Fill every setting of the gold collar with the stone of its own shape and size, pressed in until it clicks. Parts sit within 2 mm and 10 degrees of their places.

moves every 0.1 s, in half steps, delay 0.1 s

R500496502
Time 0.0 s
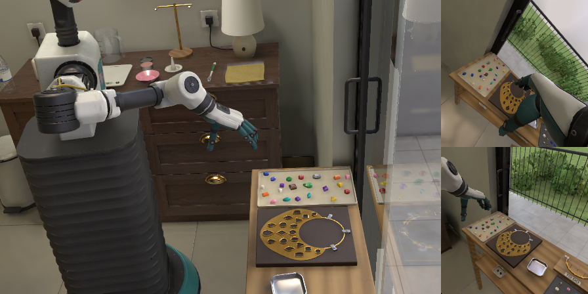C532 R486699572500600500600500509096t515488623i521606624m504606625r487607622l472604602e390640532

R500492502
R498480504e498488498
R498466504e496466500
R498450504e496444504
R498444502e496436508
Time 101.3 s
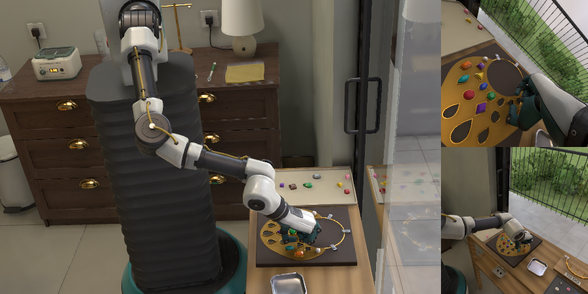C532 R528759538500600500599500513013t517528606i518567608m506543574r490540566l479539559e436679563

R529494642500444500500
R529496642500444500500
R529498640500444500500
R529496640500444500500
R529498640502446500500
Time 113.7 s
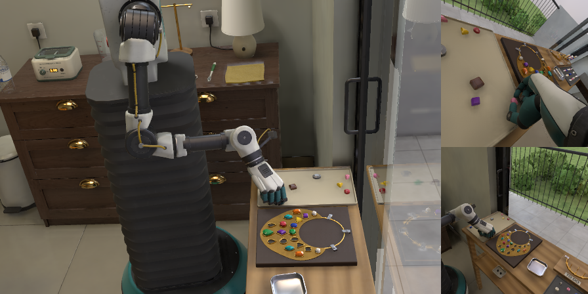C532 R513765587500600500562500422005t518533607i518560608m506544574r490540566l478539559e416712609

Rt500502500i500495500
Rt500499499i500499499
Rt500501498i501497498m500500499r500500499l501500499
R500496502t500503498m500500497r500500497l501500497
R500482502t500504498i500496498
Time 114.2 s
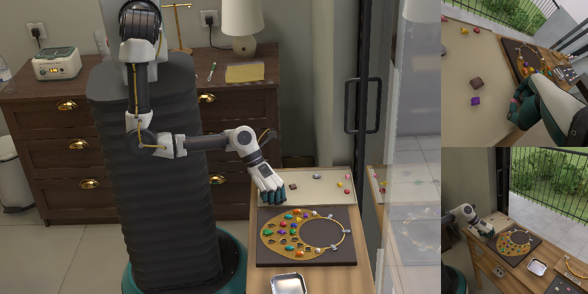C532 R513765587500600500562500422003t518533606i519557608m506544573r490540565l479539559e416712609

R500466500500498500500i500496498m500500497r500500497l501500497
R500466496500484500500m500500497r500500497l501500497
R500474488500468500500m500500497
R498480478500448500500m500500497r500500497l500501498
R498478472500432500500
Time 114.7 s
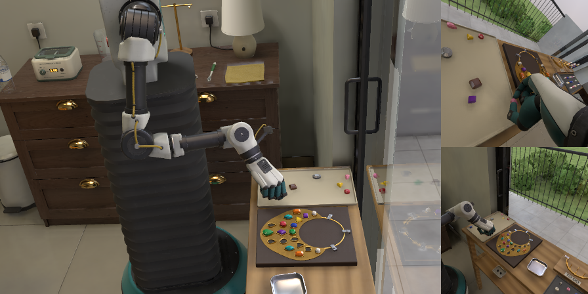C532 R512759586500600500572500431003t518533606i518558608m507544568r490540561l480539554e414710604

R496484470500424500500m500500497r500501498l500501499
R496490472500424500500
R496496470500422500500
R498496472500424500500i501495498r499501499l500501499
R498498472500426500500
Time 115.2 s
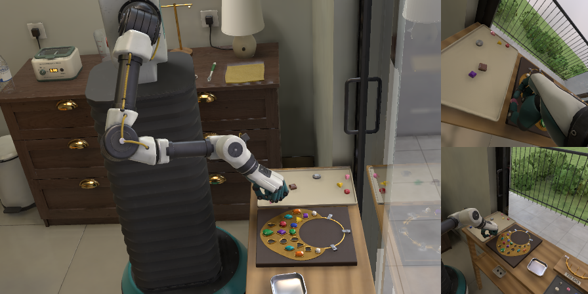C532 R511757578500600499599500486003t518533606i518558608m507544565r491541559l479540553e409692575

R498498474502432500500
R500498474502436500500
R498498476500442500500
R498496480500446500500
R498496482500448500500
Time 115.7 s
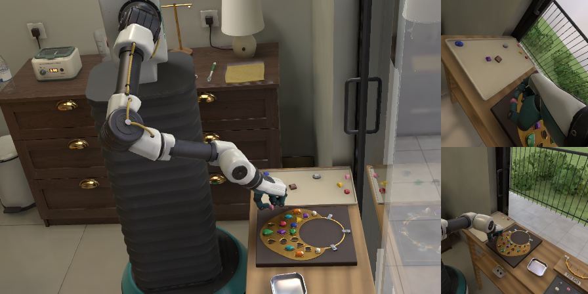C532 R511758571500600499592500539002t518533606i518557608m507544565r490541558l479541552e418672558

R498496482500446500500
R498498482500446500500
R498496480500438502500
R496496478502430502500
R496496476502422500500
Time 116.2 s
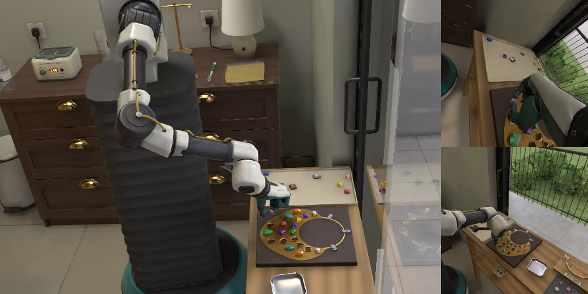C532 R510758566500600499565501576002t518533606i518557608m507544565r490541558l479541552e427668555

R496498474500422500500
R496500472500422500500
R494502474500424502500
R494500480500438502500
R496500488498454502500
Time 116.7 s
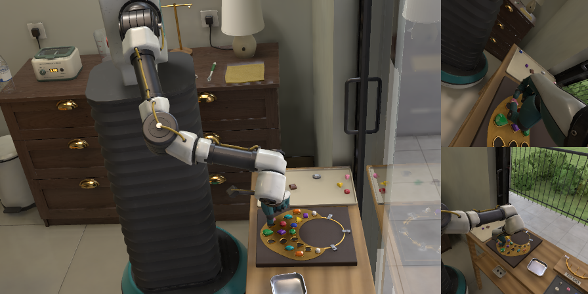C532 R509758559501600501507499600002t518533606i518557608m507544565r490541558l479541552e442680564

R496504492498476502500
R496510498498490500500
R496508500498498500500
R498504502
hold
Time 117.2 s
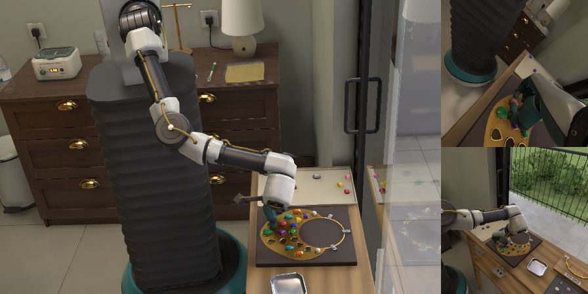C532 R509760557500600500491500600002t518533606i518557608m507544565r490541558l479541552e449684570

hold
hold
R498496502500508500500
R498498502500514500500
R498498502500512500500
R498498502
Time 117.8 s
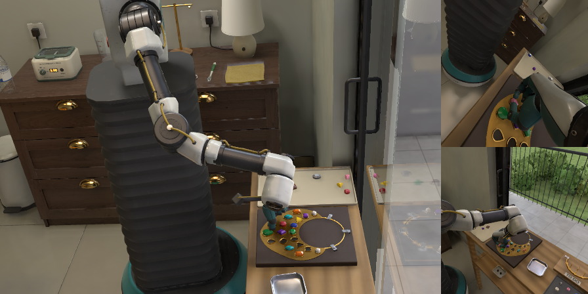C532 R509760557500600500497500600002t518533606i518557608m507544565r490541558l479541552e449684569

R498498502
hold
hold
Rt501503499i501495497r500501499
Rt501501499i501496497r500501500
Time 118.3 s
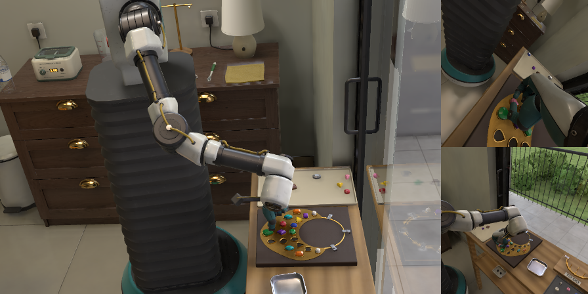C532 R509761557500600500498500600002t518533606i518558608m507544565r490541558l479541552e448684569

Rm500500501r500500501l500500501
Ri500496498m500500502r500500502l500499502
hold
R496494502m500500502
hold
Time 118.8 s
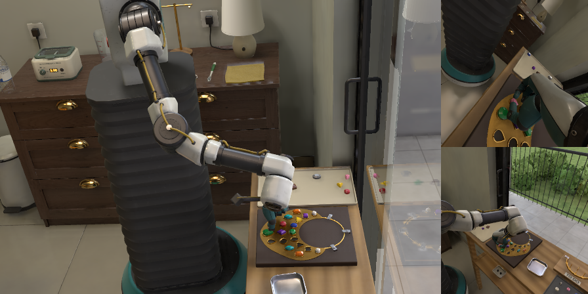C532 R509761557500600500498500600003t518533607i518557608m507544567r490542559l478540554e448684569

R498496502
hold
hold
hold
R500498504
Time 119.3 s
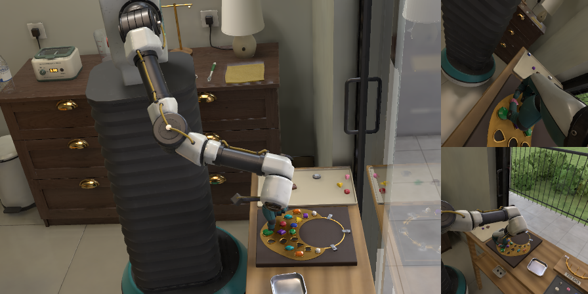C532 R509761557500600500498500600003t519533607i518557608m507544568r490542559l478540554e448684569

hold
hold
R498496502
hold
hold
Rt499501500i500498499
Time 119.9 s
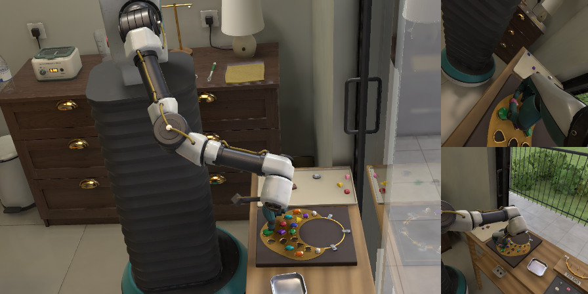C532 R509761558500600500498500600003t519533607i518557608m507544568r490542559l478540554e448684569

Rt501500500i500499500
Rt500498500i500502500
Rt500495501i499505500
Rt499497500i499506500m500500501r500500501l500500501
hold
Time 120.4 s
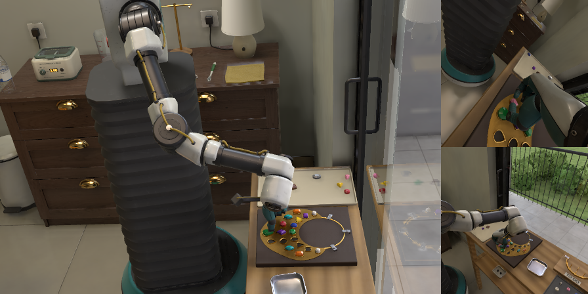C532 R509761558500600500498500600007t519530607i518561608m507544568r490542559l478540554e448684569

Rm500500501
Rt500501500m500500502r500500502l500500502
R500492502m500500503r500499503
R500484502r500500502
R502480518500502500500m500500502r500499501
R506486544500506500500t499500499m500500502r500500502l501500501
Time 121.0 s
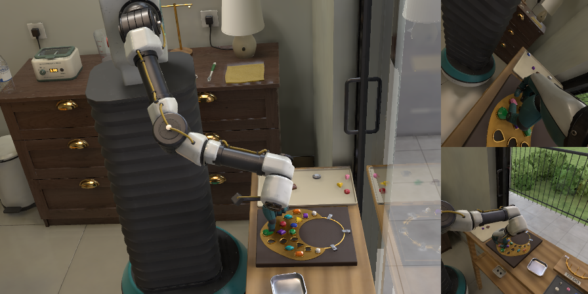C532 R509760557500600500498500600008t518530607i518564608m507544571r490541563l478540557e448684569

R516492578500510500500
R525494606500516500500m500500502r500500502l501500501
R531496624500518500500i500499499l500500501
R531496632500518500500r500499501
R533500632500518500500r500499501l500499501
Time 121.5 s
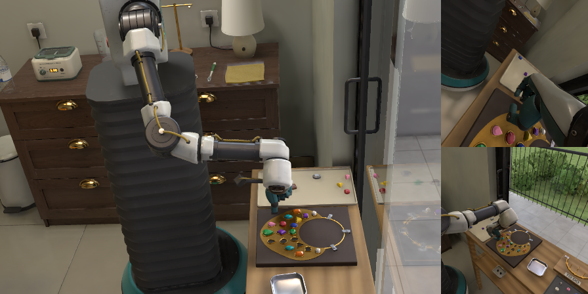C532 R513758576500600500507500600008t518530606i518563608m507544574r490541565l479540558e441687570

R533504632500520500500
R529510616500518500500
R520518588500512498500l501500501
R512518554500506500500
R506512524
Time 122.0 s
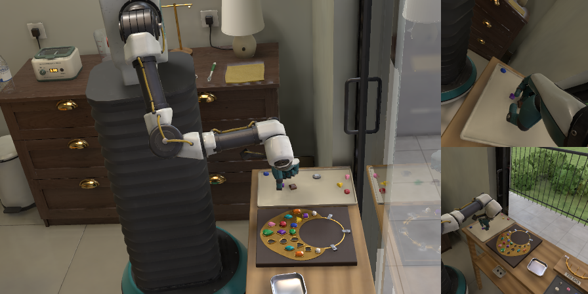C532 R520760604500600500521500598008t518530606i518563608m507544574r490540566l479539559e440700585

R502502506500502500500
hold
R498496500
R498498502
R498506500
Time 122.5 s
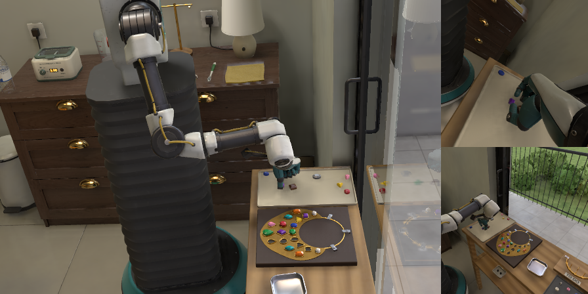C532 R521762607500600500523500597008t518530606i518563608m507544574r490540566l479539560e441702588

R498516500500502500500
hold
hold
hold
Rt500505500i501495500
